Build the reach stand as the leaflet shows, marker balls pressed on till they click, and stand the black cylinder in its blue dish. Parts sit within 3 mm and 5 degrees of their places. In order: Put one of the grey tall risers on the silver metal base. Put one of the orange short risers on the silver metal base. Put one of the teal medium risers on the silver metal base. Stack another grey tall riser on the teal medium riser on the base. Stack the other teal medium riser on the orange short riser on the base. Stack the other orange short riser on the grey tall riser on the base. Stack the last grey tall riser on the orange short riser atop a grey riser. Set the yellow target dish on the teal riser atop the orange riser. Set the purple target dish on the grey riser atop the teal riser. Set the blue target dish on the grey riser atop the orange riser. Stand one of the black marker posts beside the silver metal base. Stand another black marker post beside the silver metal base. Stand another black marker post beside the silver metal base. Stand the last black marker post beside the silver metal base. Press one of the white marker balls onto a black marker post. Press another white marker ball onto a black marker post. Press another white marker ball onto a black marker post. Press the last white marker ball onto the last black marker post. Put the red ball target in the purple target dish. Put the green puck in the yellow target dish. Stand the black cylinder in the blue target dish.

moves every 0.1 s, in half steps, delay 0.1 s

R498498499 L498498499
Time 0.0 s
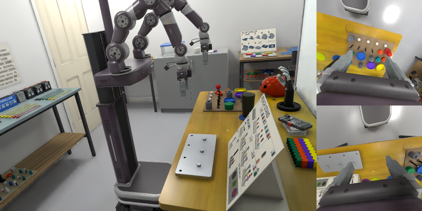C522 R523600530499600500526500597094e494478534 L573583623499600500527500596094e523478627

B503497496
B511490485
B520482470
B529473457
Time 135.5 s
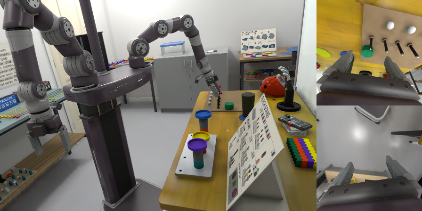C522 R392599417500600500600500500094e396474434 L584630587537592487532501595079e537512585

L498498501500500500479
hold
L500498500
L500502500
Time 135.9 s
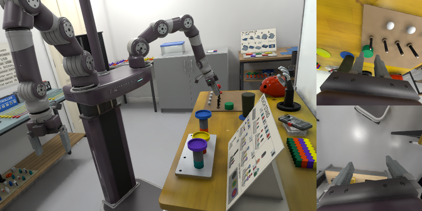C522 R392599417500600500600500500094e396474434 L583629587537592487532501595032e537512585

L500520500
L500538500
L500550500
L500552500
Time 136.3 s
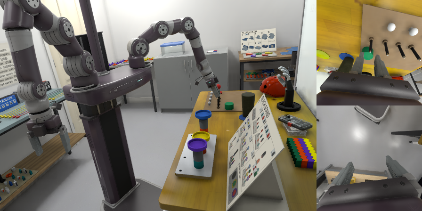C522 R392599417500600500600500500094e396474434 L584634587537592487532501595032e538516585

L500540500
L498526499
L498512501
hold
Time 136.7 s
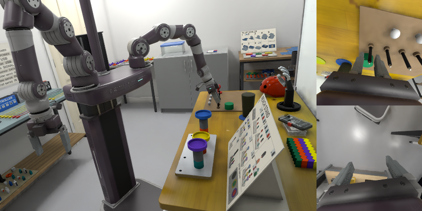C522 R392599417500600500600500500094e396474434 L584644587536592487532501595032e539525586

hold
hold
L500498500502500501468
hold
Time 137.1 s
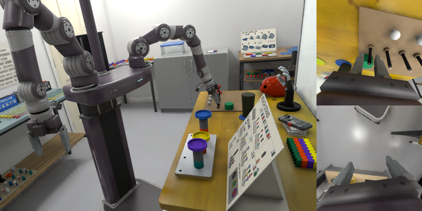C522 R392599417500600500600500500094e396474434 L584644587537592487532500595030e539526586

hold
hold
L498486499
L498466499
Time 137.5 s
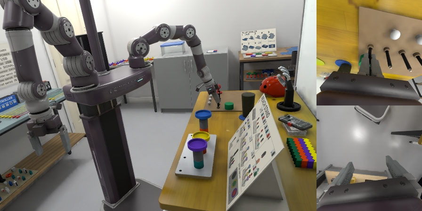C522 R392599417500600500600500500094e396474434 L584644587536592488532500595009e540525585

L484460481
L462468448
L448480424
L441490413
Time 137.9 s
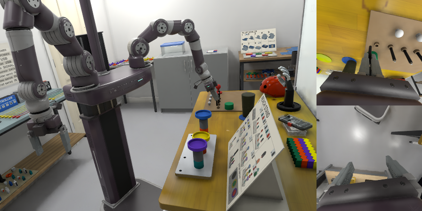C522 R392599417500600500600500500094e396474434 L579636580537592488532499595009e538518581

L437496412
L437500412
L437500412
L437500412
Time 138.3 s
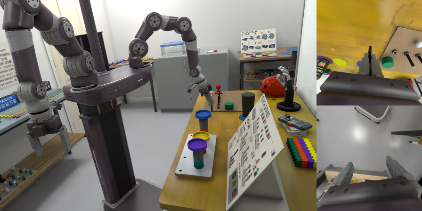C522 R392599417500600500600500500094e396474434 L566636560537592489532499595009e532514567

L437498412
L437498412
L438498410
L440500411
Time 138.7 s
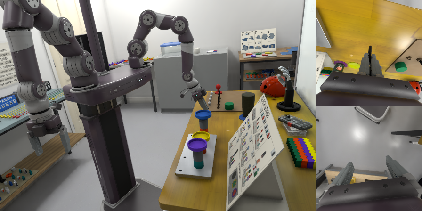C522 R392599417500600500600500500094e396474434 L552635541537592489531499595009e527512551

L439500413
L437498412
L437498412496500499500
L440498411
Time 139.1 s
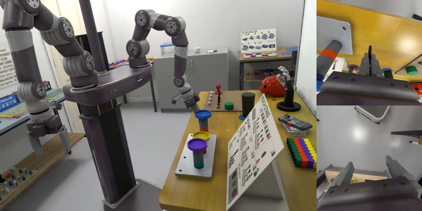C522 R392599416500600500600500500094e396474434 L539635522537592489531499595009e519512530

L440498411498502501500
L442498409
L447498407
L452498404
